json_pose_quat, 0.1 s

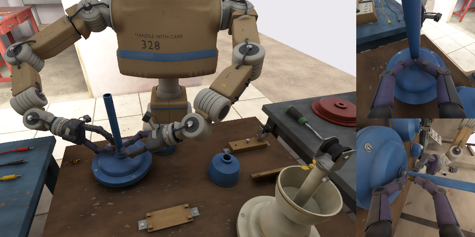R 436 -178 827, 24 95 -21, -2 22 98, 13, tips 0 -25 146, 0 5 145. L 447 -130 820, -18 -87 -45, -98 20 0, 5, tips 0 9 146, 0 -12 146. Base. Camera 889 9 1263, -79 3 -61, 4 100 1
{"right": {"position": [0.436, -0.178, 0.827], "rotation": [0.102, 0.069, 0.774, 0.622], "gripper": 0.013, "thumb": [0.000, -0.025, 0.146], "index": [0.000, 0.005, 0.145]}, "left": {"position": [0.447, -0.130, 0.820], "rotation": [0.406, 0.538, -0.661, 0.329], "gripper": 0.005, "thumb": [0.000, 0.009, 0.146], "index": [0.000, -0.012, 0.146]}, "base": [0.000, 0.000, 0.000]}

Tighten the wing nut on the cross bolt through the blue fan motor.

{"right": {"position": [0.441, -0.179, 0.827], "rotation": [-0.060, 0.263, 0.731, 0.627], "gripper": 0.009, "thumb": [0.000, -0.023, 0.145], "index": [0.000, 0.002, 0.143]}, "left": {"rotation": [0.406, 0.538, -0.661, 0.330], "gripper": 0.000, "thumb": [0.000, 0.000, 0.142], "index": [0.000, 0.001, 0.141]}}
